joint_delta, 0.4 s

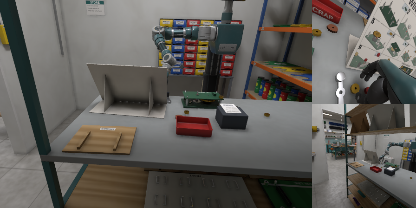R joints 92 97 -121 111 -143 46 -104, 406 -499 53, 0 0 -100, 81 -58 0, 35, tips 15 22 125, 24 72 125, 6 72 125, -10 40 66, -21 39 59. Torso joints 759. Base. Camera 1533 -607 455, -92 6 -39, 5 100 2

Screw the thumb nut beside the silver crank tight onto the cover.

R482502492481496424449499t500500500i500500500m500500500r500500500l500500500 B500500500
